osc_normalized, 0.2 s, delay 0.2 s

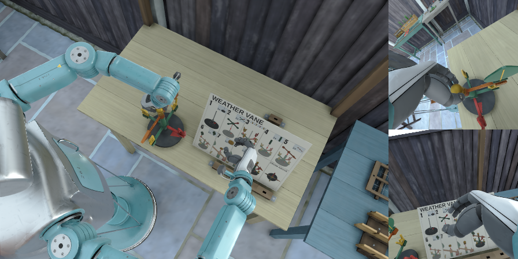R 572 -273 332, 7 76 -64, 100 -8 0, 30, tips 15 24 124, 24 69 125, 7 69 125. L 472 34 241, 18 -14 -97, 63 -74 23, 26, tips 20 -26 125, 24 -67 125, 6 -67 125. Base. Camera 300 -429 1266, 21 28 -94, 79 -61 -1

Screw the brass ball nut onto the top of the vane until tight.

[0.000, 0.000, 0.000, 0.000, 0.000, 0.000, 0.37, 0.000, 0.000, 0.000, 0.000, 0.000, 0.000, 0.000, 0.000, 0.000, 0.000, 0.000, 0.000, 0.000, 0.000, 0.000, -0.04, -0.013, 0.042, 0.000, 0.000, -0.041, 0.001, 0.000, -0.048, 0.000, 0.000, 0.000, 0.000]
